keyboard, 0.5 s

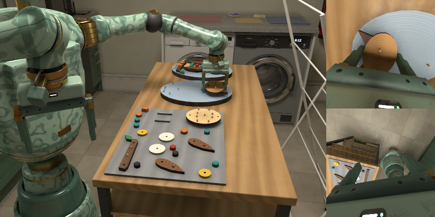R -207 327 513, 0 100 0, -94 0 -35, 110. L 222 544 1275, 0 100 -1, -99 1 14, 86. Base. Camera 594, -1 45 89, 100 2 0

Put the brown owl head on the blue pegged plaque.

L> f12 x10
